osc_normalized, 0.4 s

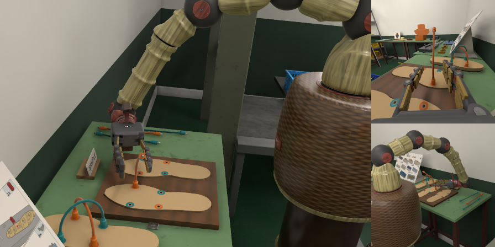R 613 150 78, -26 96 -13, 96 27 1, 56. Camera 537 1000 589, -5 -91 -41, -100 1 9

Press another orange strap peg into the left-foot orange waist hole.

[-0.025, 0.133, 0.359, 0.408, 0.105, -0.081, 0.15]
